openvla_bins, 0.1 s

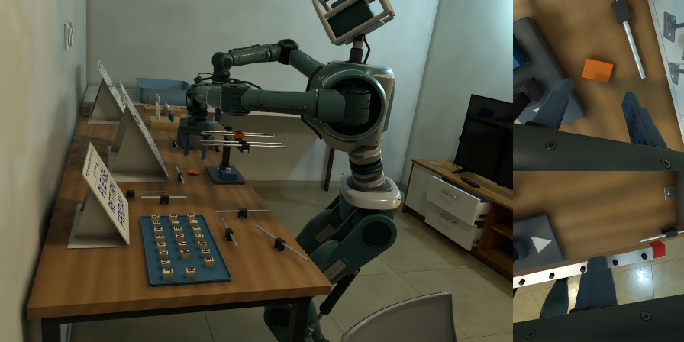R -147 -203 1718, -11 94 31, -27 -33 90, 0. L -213 -60 1574, -10 94 31, -93 -20 29, 58. Base. Camera 509, 11 -95 -30

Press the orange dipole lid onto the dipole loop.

128 128 128 128 128 128 1 127 138 129 128 128 128 134 128 128 128
